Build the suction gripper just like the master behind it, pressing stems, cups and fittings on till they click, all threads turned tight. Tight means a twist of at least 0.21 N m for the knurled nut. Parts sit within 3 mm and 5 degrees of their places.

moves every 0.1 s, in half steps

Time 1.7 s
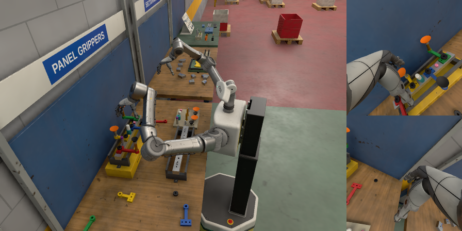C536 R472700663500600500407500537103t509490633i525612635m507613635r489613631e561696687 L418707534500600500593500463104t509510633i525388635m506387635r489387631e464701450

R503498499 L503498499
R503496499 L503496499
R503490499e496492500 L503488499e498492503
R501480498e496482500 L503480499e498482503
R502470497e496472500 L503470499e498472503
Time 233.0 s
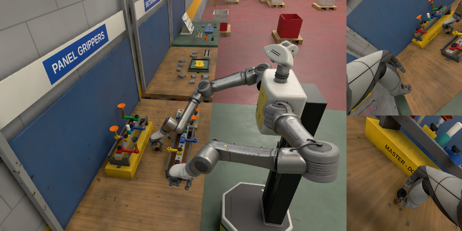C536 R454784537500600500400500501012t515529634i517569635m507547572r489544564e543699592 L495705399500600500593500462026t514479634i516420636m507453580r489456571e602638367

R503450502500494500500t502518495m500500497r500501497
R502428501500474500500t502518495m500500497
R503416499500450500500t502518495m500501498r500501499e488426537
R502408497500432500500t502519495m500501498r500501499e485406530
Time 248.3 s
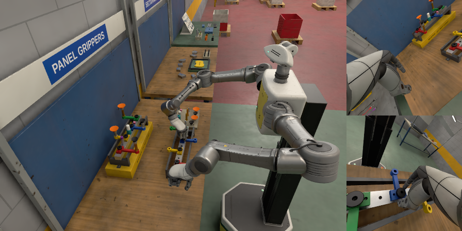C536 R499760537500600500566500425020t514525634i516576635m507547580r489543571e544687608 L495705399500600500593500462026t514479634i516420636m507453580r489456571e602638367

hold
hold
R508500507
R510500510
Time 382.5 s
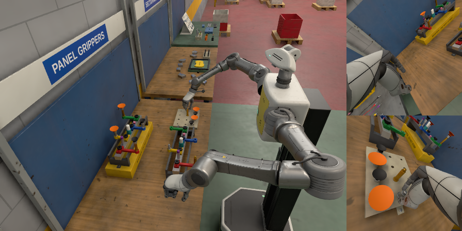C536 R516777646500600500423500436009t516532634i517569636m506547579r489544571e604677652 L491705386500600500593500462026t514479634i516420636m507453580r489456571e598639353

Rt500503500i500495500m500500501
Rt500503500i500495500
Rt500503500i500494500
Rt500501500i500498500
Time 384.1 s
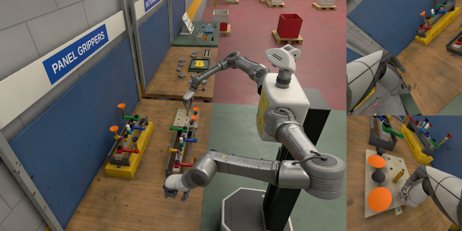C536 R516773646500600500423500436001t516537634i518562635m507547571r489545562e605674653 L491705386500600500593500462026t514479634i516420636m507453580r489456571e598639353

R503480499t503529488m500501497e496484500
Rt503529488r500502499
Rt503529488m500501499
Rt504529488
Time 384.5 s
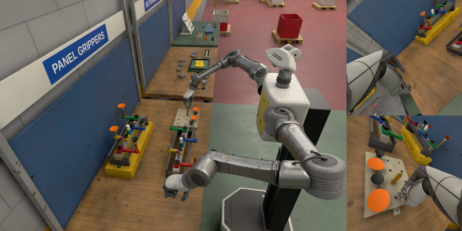C536 R516770646500600500423500436002t516537634i518562635m507548568r489547560e605672653 L491705386500600500593500462026t514479634i516420636m507453580r489456571e598638353

R503494499t504529488
R502474497t504529488
R502452492t504529488
R502430476500494500500t504529488
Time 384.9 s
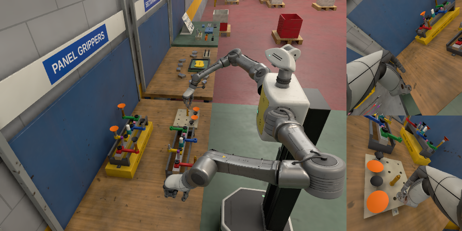C536 R516766645500600500423500436002t516537634i518562635m507548568r489547560e607669653 L491705386500600500593500462026t514479634i516420636m507453580r489456571e598638353

R503416455500488500500t504529488
R504414429500480500500t504529488
R505424411500476500500t504529488
R506440397498472499500t504529488e493472496
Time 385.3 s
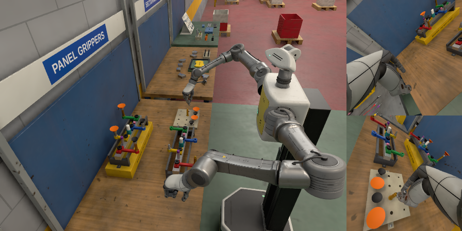C536 R516749632500600501432501427002t516537634i518562635m507548568r489547560e610660654 L491705386500600500593500462026t514479634i516420636m507453580r489456571e598638353

R506454390497468501500t504529488e482482494
R506464386497466501500t504529488e472492493
R507474384498466499500t504529488e466500492
R508480382498464499500t504529488e451508488
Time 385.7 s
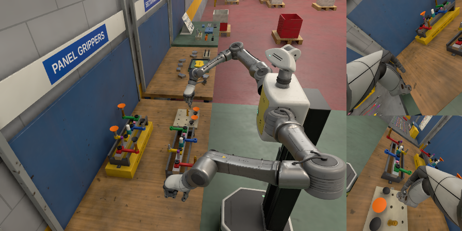C536 R517742609499600500450500413002t516537634i518562635m507548568r489547560e606657652 L491705386500600500593500462026t514479634i516420636m507453580r489456571e598638353

R508486382498462499500t504529488e448510486
R507490384498464499500t504529487e443514483
R507494384498464499500t504529487e434520478
R507498384498466499500t504529488e430520473
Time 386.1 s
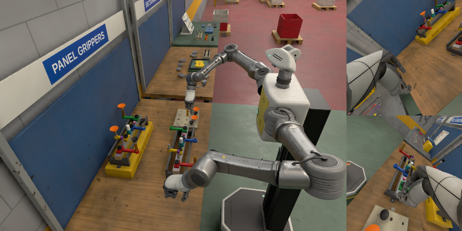C536 R519740584500600500475500403002t516537633i518562635m507548568r489547560e594660649 L491705386500600500593500462026t514479634i516420636m507453580r489456571e598639353

R508502382499466502500t504529488e422522467
R508508382499468502500t504529488e423522462
R508512382497470501500t504529488e418528455
R509518385498476499500t504529488e420530451
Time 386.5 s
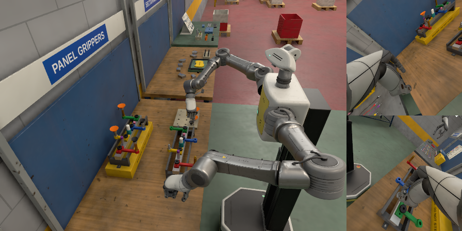C536 R520742559500600500499500400002t516537634i518562635m507548568r489547560e578664641 L491705386500600500593500462026t514479634i516420636m507453580r489456571e598638353

R508520389500480500500t504529488e424530447
R508524403499486502500t504529488e433526448
R508528422t504529488
R508532447497498501500t504529488
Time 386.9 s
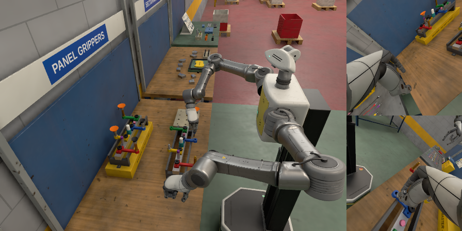C536 R521747538500600500509500400002t516537634i518562635m507548568r489547560e564670631 L491705385500600500593500462026t514479634i516420636m507453580r489456571e598639353

R505530471t504529488
R503520490t504529488
R503506499t504529488
Rt505529488
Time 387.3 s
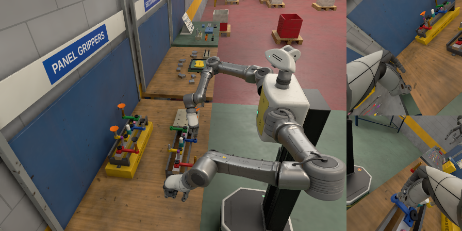C536 R521752534500600499509499400002t516537634i518562635m507548568r489547560e562673628 L491705386500600500593500462026t514479634i516420636m507453580r489456571e598639353

Rt505529488
hold
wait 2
R502498504
hold
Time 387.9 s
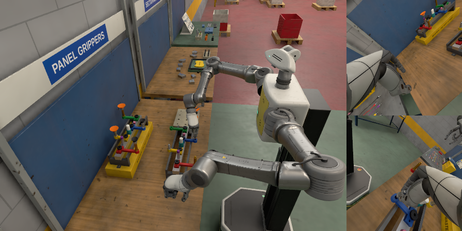C536 R521752534500600499509499400002t516537634i518562635m507548568r489547560e562673628 L491705386500600500593500462026t514479634i516420636m507453580r489456571e598639353

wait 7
R502500501
R502504501502500501500
R503506499
R504508500
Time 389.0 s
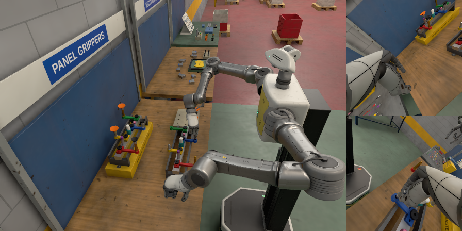C536 R521752534500600500509500400002t516537634i518562635m507548568r489547560e562674628 L491705386500600500593500462026t514479634i516420636m507453580r489456571e598639353

R503510502
R502512504
R503510502500500500500
R503510502
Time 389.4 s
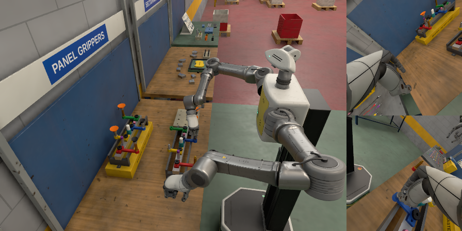C536 R521755534500600500509500400002t516537634i518562635m507548568r489547560e562675628 L491705386500600500593500462026t514479634i516420636m507453580r489456571e598639353

R502510501
R502510501
R503506502
hold
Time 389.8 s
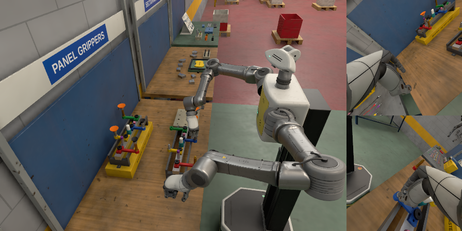C536 R521757534500600500509500400002t516537634i518562635m507548568r489547560e561676627 L491705386500600500593500462026t514479634i516420636m507453580r489456571e598639353

hold
Rt505525490i504475489
Rt502511497i501489496
Rt500499500i501500500
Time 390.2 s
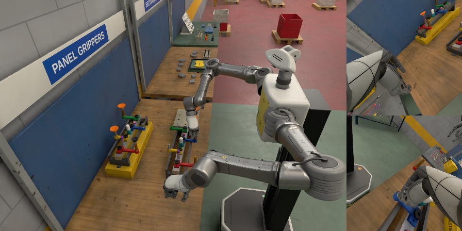C536 R521757534500600500509500400002t516537634i517563635m507548568r489547560e561677627 L491705386500600500593500462026t514479634i516420636m507453580r489456571e598639353

Ri501501500
R502502501
Rt500500499i500501500
Rt500498500i500502500
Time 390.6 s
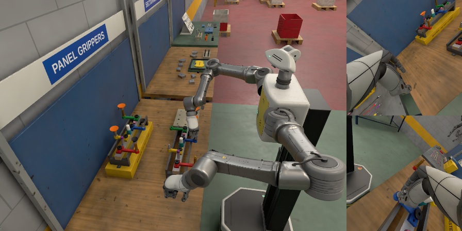C536 R521757534500600500509500400005t516535634i518565636m507548568r489547560e561677627 L491705386500600500593500462026t514479634i516420636m507453580r489456571e598639353

Rt499494500i499507500m500500502r500499502
Ri498506500m500499505r500497506
Rt499497501m500497506r500497507
Rm500499507r500498507
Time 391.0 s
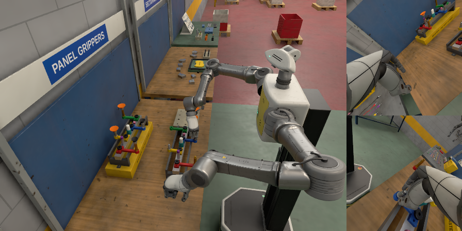C536 R521757534500600500509500400013t515529634i517571636m507547572r489544565e561677627 L491705386500600500593500462026t514479634i516420636m507453580r489456571e598639353

R503486502r500499505
R503470502501500498500t500502500i500498500m500501506r500500504
R503472502t501506500i500494500
Rt501506500
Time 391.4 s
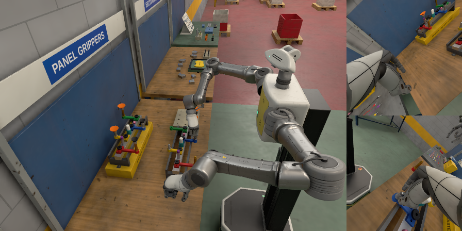C536 R521753534501600501509500400010t515531634i516570636m507547579r489544571e561674628 L491705386500600500593500462026t514479634i516420636m507453580r489456571e598639353

Rt501505500i501493500
Rt501505500i501494500
Rt501505500i501494500
Rt500501499i500498499
